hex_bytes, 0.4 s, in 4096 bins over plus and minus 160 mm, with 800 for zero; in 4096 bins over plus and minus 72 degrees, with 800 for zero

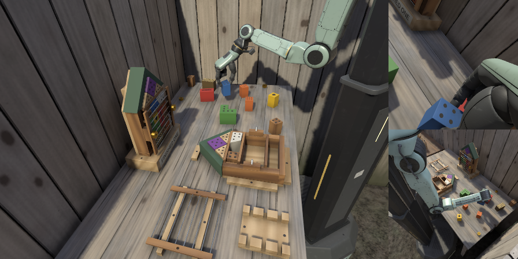R 114 519 1099, 0 100 0, -99 0 -13, 19, tips 20 29 148, 21 81 150, 8 53 77, -13 50 68. Base. Camera 637, -6 59 80, 99 10 0

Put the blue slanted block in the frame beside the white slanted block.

CB39E06D07FE7F989EF7C800800800800800800800800800800800800800800800
